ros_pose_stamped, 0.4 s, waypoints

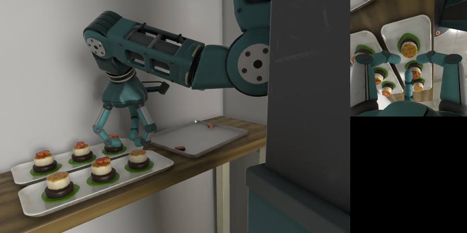R 307 150 62, 0 1 -100, -89 46 1, 38, tips 0 -27 136, 24 14 137, -23 13 136. Base. Camera -237 245 255, 91 -35 -24, -37 -93 -5
pose: {position: {x: 0.3069, y: 0.1502, z: 0.0625}, orientation: {x: -0.520, y: 0.854, z: 0.005, w: 0.001}}
gripper: {position: 0.0378}
thumb: {thumb_x: 0.0000, thumb_y: -0.0275, thumb_z: 0.1363}
index: {index_x: 0.0237, index_y: 0.0137, index_z: 0.1367}
middle: {middle_x: -0.0232, middle_y: 0.0134, middle_z: 0.1365}
base: {forward: 0.0000, left: 0.0000, turn_left: 0.000}

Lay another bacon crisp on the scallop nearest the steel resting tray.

pose: {position: {x: 0.3429, y: 0.0565, z: 0.0617}, orientation: {x: -0.323, y: 0.946, z: 0.002, w: 0.001}}
gripper: {position: 0.0375}
thumb: {thumb_x: 0.0000, thumb_y: -0.0279, thumb_z: 0.1363}
index: {index_x: 0.0236, index_y: 0.0140, index_z: 0.1367}
middle: {middle_x: -0.0235, middle_y: 0.0132, middle_z: 0.1361}
base: {forward: -0.0001, left: 0.0000, turn_left: 0.000}
